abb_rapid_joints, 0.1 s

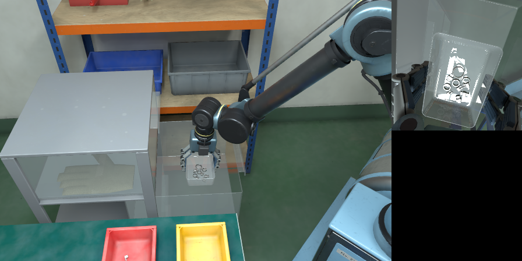R joints 74 36 143 2 84 -119, 450 -656 610, 5 -9 -100, -70 71 -10, 98. Camera 1043 -136 1513, -54 -49 -68, -67 75 -1
MoveAbsJ [74.0,36.4,143.4,1.9,84.2,-118.5], vmax, fine, tool0;
g_MoveTo 98.2;

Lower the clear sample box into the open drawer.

MoveAbsJ [73.9,41.5,148.6,1.8,84.4,-118.5], vmax, fine, tool0;
g_MoveTo 89.7;
